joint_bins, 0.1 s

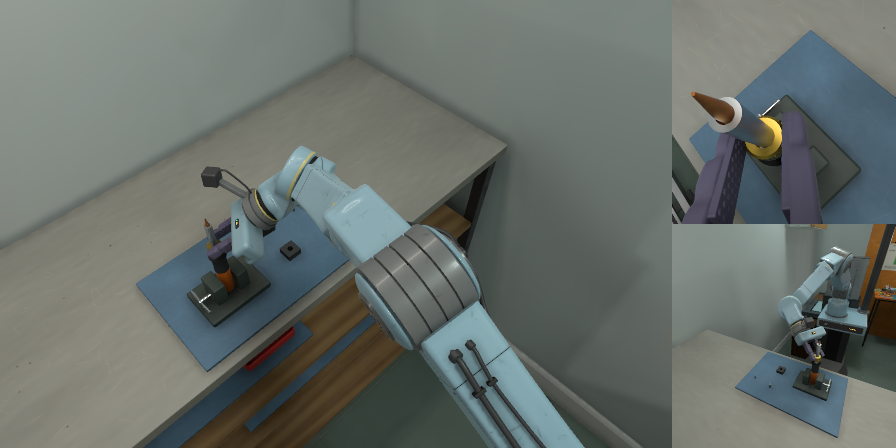R joints 0 54 -20 69 61 74 51, 783 13 157, 48 67 -57, 81 -58 0, 24. Torso joints 524. Base. Camera 268 225 825, 46 -43 -78, -70 -71 -2

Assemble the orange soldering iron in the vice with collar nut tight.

124 124 126 138 142 115 132 0 128 128 128 128
